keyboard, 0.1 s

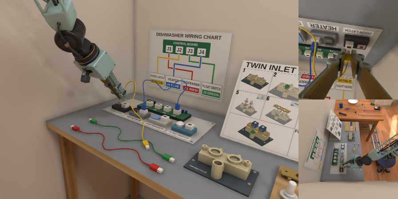R -116 289 886, 40 75 52, -79 -1 61, 15. Base. Camera 379, 1 33 94, 100 -3 0

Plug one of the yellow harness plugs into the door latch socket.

> f1 x15
